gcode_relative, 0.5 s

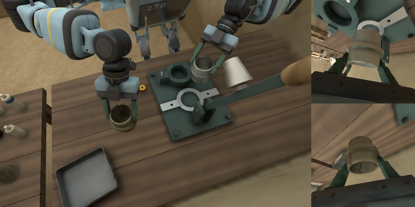R 620 -324 149, 46 -19 -86, 40 92 1, 73. L 519 -3 152, 40 -65 -65, 85 53 -1, 74. Base. Camera 854 -270 602, -47 11 -88, 30 95 -4

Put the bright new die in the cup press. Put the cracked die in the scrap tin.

T1 G91 G1 X67.0 Y-101.3 Z0.2 A-0.5 B-0.1 C0.0 S63.2
T2 G91 G1 X-74.8 Y-44.1 Z-18.9 A-0.4 B0.1 C-12.6 S63.6
